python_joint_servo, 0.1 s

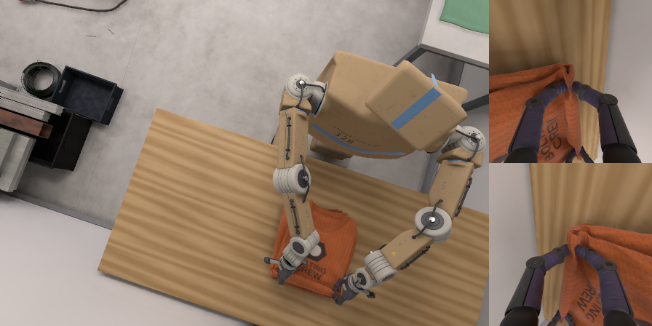R joints 103 -8 -130 39 -46 11 -35, 672 -111 101, 57 5 -82, -82 -7 -57, 1, tips 0 -6 146, 0 12 146. L joints 104 -6 -130 41 -45 11 -35, 671 117 101, 57 -5 -82, 82 -8 57, 3, tips 0 9 146, 0 -10 147. Torso joints 432. Base. Camera 396 -351 1216, -10 -3 -99, -31 95 0
right.servo_j([1.800, -0.135, -2.264, 0.676, -0.800, 0.191, -0.607])
right.gripper.move(0.001)
right.move_thumb(0.000, -0.006, 0.146)
right.move_index(0.000, 0.012, 0.146)
left.servo_j([1.810, -0.107, -2.261, 0.710, -0.790, 0.185, -0.615])
left.gripper.move(0.003)
left.move_thumb(0.000, 0.009, 0.146)
left.move_index(0.000, -0.010, 0.147)
torso.move(0.432)
base.move(0.000, 0.000, 0.000)

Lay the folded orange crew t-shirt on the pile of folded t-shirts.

right.servo_j([1.713, -0.220, -2.357, 0.447, -0.759, 0.307, -0.638])
right.gripper.move(0.000)
right.move_thumb(0.000, 0.020, 0.130)
right.move_index(0.000, -0.024, 0.124)
left.servo_j([1.729, -0.186, -2.337, 0.499, -0.753, 0.285, -0.651])
left.gripper.move(0.000)
left.move_thumb(0.000, -0.017, 0.131)
left.move_index(0.000, 0.027, 0.123)
